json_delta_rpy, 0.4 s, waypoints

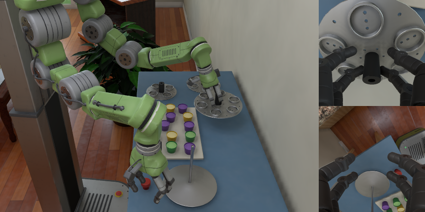R 425 -483 233, 0 0 -100, -90 43 0, 53, tips 18 -35 147, 18 34 147, -18 34 147, -18 -34 147. L 624 105 153, 34 9 -94, -24 97 1, 49, tips 18 33 147, 18 -33 147, -18 -19 145, -18 19 145. Base. Camera 518 -1054 919, -9 81 -58, 99 12 0

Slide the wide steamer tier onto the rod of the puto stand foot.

{"right": {"position": {"x": -0.4, "y": -0.1, "z": 0.1}, "thumb": {"thumb_x": 0.0, "thumb_y": 0.0, "thumb_z": 0.1}, "index": {"index_x": 0.0, "index_y": 0.4, "index_z": 0.0}, "middle": {"middle_x": 0.0, "middle_y": 0.4, "middle_z": 0.0}, "ring": {"ring_x": 0.0, "ring_y": -0.4, "ring_z": 0.0}}, "left": {"position": {"x": -18.8, "y": -66.2, "z": 44.0}, "rotation": {"roll": -0.3, "pitch": 0.0, "yaw": -7.5}, "thumb": {"thumb_x": 0.0, "thumb_y": 0.2, "thumb_z": 0.0}, "index": {"index_x": 0.0, "index_y": -0.3, "index_z": 0.0}, "middle": {"middle_x": 0.0, "middle_y": 23.6, "middle_z": -10.9}, "ring": {"ring_x": 0.0, "ring_y": -23.8, "ring_z": -10.9}}}
